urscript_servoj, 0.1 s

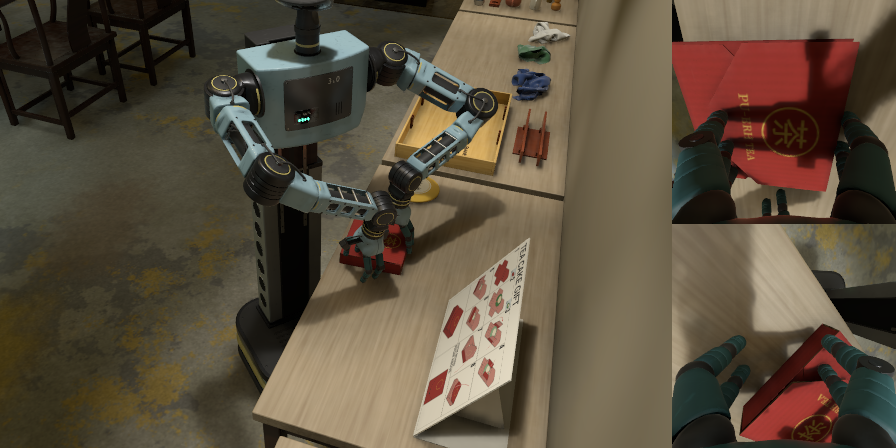R joints 78 7 -114 86 -88 70 78, 344 10 41, -22 -7 -97, -98 0 22, 78, tips 19 -47 131, 19 47 131, -19 47 131, -19 -47 131. L joints 60 50 -99 123 -118 72 123, 298 128 48, -9 -9 -99, 69 71 -13, 112, tips 19 66 131, 19 -67 131, -19 -66 131, -19 66 131. Torso joints 772. Base. Camera 1360 -660 1157, -67 39 -63, 48 87 2
servoj([1.3676, 0.1135, -1.9940, 1.4965, -1.5320, 1.2241, 1.3688]) # right
rq_move(77) # right
set_thumb([0.019, -0.047, 0.131]) # right
set_index([0.019, 0.047, 0.131]) # right
set_middle([-0.019, 0.047, 0.131]) # right
set_ring([-0.019, -0.047, 0.131]) # right
servoj([1.0523, 0.8697, -1.7223, 2.1454, -2.0512, 1.2491, 2.1420]) # left
rq_move(0) # left
set_thumb([0.019, 0.066, 0.131]) # left
set_index([0.019, -0.067, 0.131]) # left
set_middle([-0.019, -0.066, 0.131]) # left
set_ring([-0.019, 0.066, 0.131]) # left
set_torso([0.772])
set_base([0.000, 0.000, 0.0000])

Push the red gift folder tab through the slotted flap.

servoj([1.3689, 0.1021, -2.0116, 1.4963, -1.5632, 1.2142, 1.4051]) # right
rq_move(78) # right
set_middle([-0.019, 0.019, 0.130]) # right
servoj([1.0506, 0.8651, -1.7226, 2.1451, -2.0509, 1.2498, 2.1455]) # left
set_thumb([0.019, 0.064, 0.132]) # left
set_index([0.019, -0.066, 0.131]) # left
set_middle([-0.019, -0.065, 0.130]) # left
set_ring([-0.019, 0.064, 0.132]) # left
set_base([0.000, 0.000, -0.0003])
